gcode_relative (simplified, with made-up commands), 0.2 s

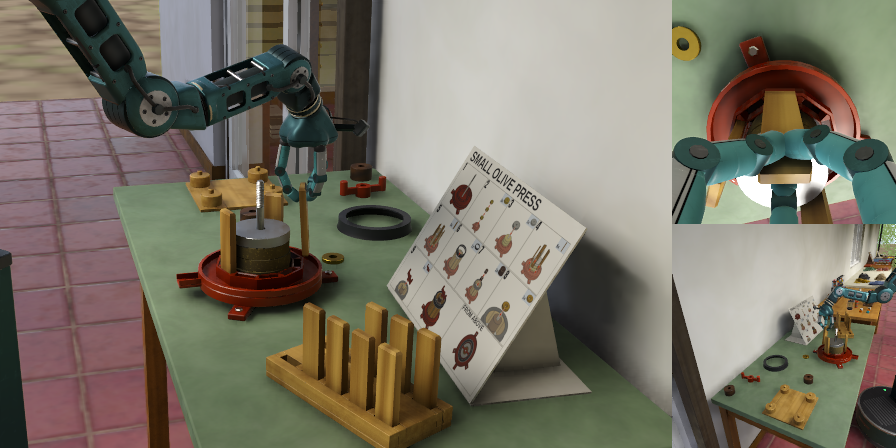R 560 -156 183, 0 -1 -100, -100 0 0, 4, tips 0 -6 149, 6 3 150, -16 9 153. Base. Camera -813 -987 723, 82 46 -35, 50 -87 3

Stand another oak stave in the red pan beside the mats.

G91 G1 X-2.5 Y8.4 Z-6.2 A1.5 B3.5 C0.5 S33.1
